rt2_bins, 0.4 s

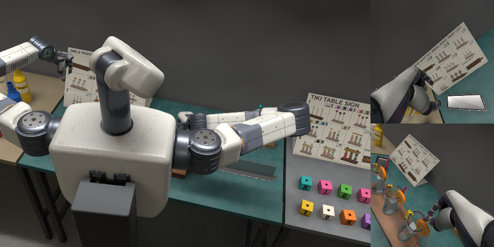R 447 -148 221, 11 14 -98, 95 28 15, 0, tips 16 36 124, 17 53 126, 6 44 66, -10 42 59, -22 41 53. L 622 361 314, 0 0 -100, -99 17 0, 27, tips 15 -18 124, 15 -76 126, 7 -44 74, -10 -40 66, -21 -39 59. Base. Camera -561 -174 1281, 71 1 -71, 8 -99 7

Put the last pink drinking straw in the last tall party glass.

0 128 128 128 128 128 128 246 127 120 129 127 136 129 128 128 128 128 128 128 128 128 128 128 128 128 128 128 128 184 128 128 128 128 128 128 128 128 128 128 128 128 128 128 128 128 128 128
